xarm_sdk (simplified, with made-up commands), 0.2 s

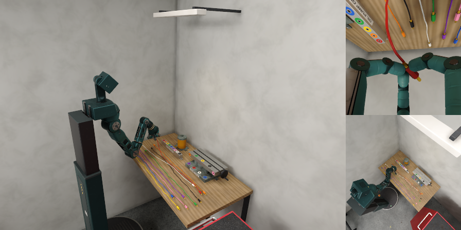R 517 126 1038, 36 50 -79, -62 76 20, 5, tips 0 -6 133, 16 9 135, -7 4 134. Base. Camera -466 -1320 1940, 59 71 -37, 77 -63 2
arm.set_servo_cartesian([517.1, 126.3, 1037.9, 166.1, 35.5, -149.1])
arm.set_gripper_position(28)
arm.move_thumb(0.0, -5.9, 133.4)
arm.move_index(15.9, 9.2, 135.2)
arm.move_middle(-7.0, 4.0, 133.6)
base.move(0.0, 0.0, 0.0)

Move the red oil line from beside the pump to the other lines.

arm.set_servo_cartesian([521.8, 167.3, 991.7, 170.0, 25.5, -150.2])
arm.set_gripper_position(25)
arm.move_thumb(0.0, 7.1, 119.4)
arm.move_index(-11.6, -9.3, 108.2)
arm.move_middle(15.0, -1.0, 114.6)
base.move(-0.2, 0.0, 0.0)
